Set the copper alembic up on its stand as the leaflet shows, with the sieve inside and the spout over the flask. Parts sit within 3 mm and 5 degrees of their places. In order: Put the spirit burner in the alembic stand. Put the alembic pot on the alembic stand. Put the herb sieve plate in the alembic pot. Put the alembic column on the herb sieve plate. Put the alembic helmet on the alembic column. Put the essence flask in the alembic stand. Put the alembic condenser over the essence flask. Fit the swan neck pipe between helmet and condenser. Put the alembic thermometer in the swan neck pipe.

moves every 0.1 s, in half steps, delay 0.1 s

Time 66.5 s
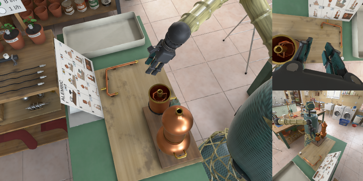C558 R502709415457590500497499600042e614668497

R449548574503492483500
R450550571503492483500
R450552568503492483500e468540500
R449554567504492485500e464542498
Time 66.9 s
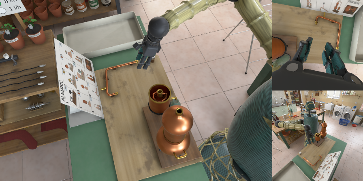C558 R491720431470595499490498599042e608676498

R448558565501492484500
R448556562501492484500
R450560561503492483500
R449562560504492485500
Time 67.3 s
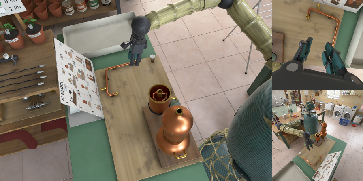C558 R479733445482598498483499599042e599684495

R448564558504492485500
R448566555503492483500
R449566552504494485500
R450568551504494488500
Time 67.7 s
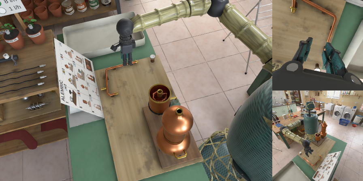C558 R468748458495600499477500597042e587692489

R457562544504496492500
R466556535503498498500
R475546524503498501500
R485536513
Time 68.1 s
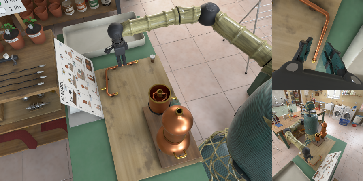C558 R460761466500600499474500597042e579700484

R492518506
hold
hold
hold
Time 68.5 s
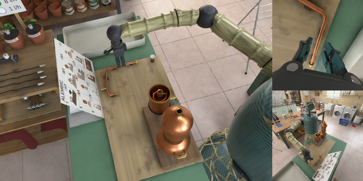C558 R459763467499600500474500597042e579701483

hold
R499514498
R498528497
R498532497
R499526498
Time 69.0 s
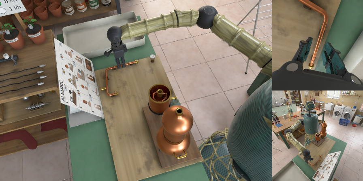C558 R459767466499600500474500597042e578704483

R500520500500500500500
R500516500
hold
hold
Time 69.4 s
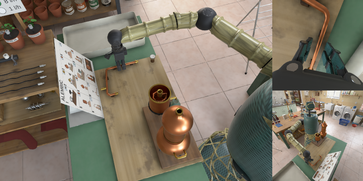C558 R459771466499600500474500597042e578705483

R500498500500500500460
R500500500500500500460
R499500498500500500460
R502500499500500500472
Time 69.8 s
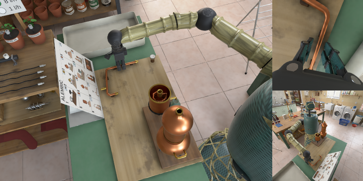C558 R459771466499600500474500597016e578705483

hold
R500500500
R499496498
R500484500
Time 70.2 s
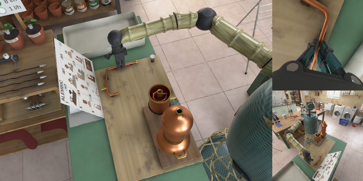C558 R459771466499600500474500597011e578705483

R502464499e500488500
R503444493e506480501
R507430485498500504500
R515418475495500511500
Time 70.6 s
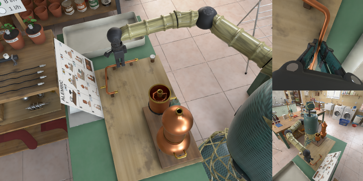C558 R459763465499600500474499597011e579700484

R521410466494500519500
R525406459494500526500
R527408455490500531500
R529410454488500535500
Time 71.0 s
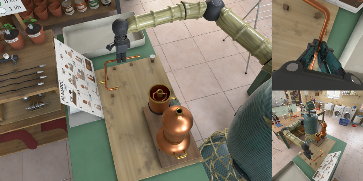C558 R464743457483598497475498597011e592691492

R529412451488500535500
R531412447488498535500e565488538
R531416447489498534500e563494535
R533418446488500535500e560494531
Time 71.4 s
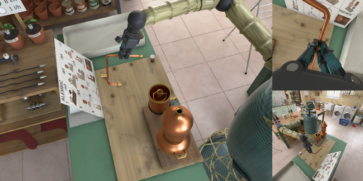C558 R471724447458590490475499597011e606687501

R534418443489500537500e557492526
R535420442491498536500e555492523
R537424441489498534500e551494521
R537424438488498535500e547496519
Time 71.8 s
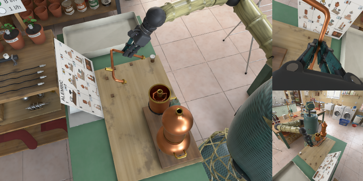C558 R479707434436575484475499597011e618685506

R539426437489500537500e540500516
R542428434491500536500
R543432432491498536500
R544434431491498536500
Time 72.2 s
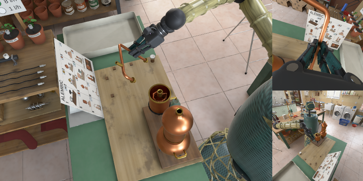C558 R488691420418553479475500597011e626684509

R546440429489498534500e510514508
R549444427491498536500e501526509
R550452424491500536500e485536506
R552460420491500536500
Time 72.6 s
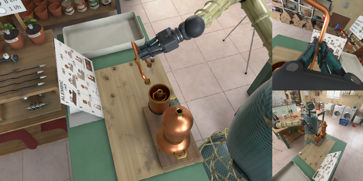C558 R499678405407528475474500597011e626688510

R554472417491500533500
R553492422492500527500
R547512431493498522500
R534528450496498515500
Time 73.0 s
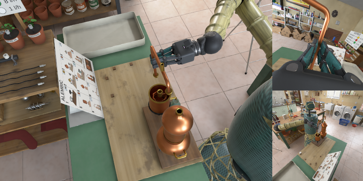C558 R511673388404505474474501597011e617696508

R520538469
R510536483499500503500
R504528492e487532499
R501516497
